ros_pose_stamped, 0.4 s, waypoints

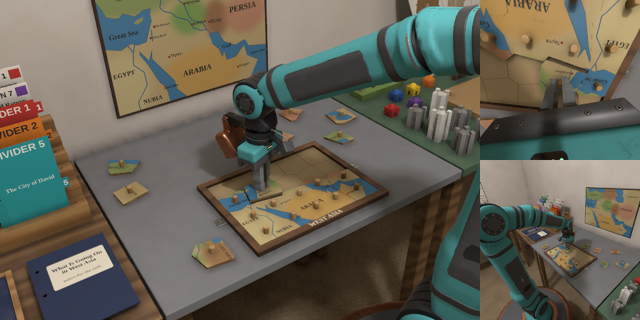R 374 305 32, 0 0 -100, -72 69 0, 10. Camera -534 419 702, 83 -6 -55, -11 -99 -6
pose: {position: {x: 0.3739, y: 0.3052, z: 0.0315}, orientation: {x: 0.393, y: -0.920, z: 0.001, w: 0.001}}
gripper: {position: 0.0102}

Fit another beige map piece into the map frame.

pose: {position: {x: 0.3664, y: 0.3056, z: 0.0256}, orientation: {x: 0.393, y: -0.920, z: 0.000, w: 0.001}}
gripper: {position: 0.0004}
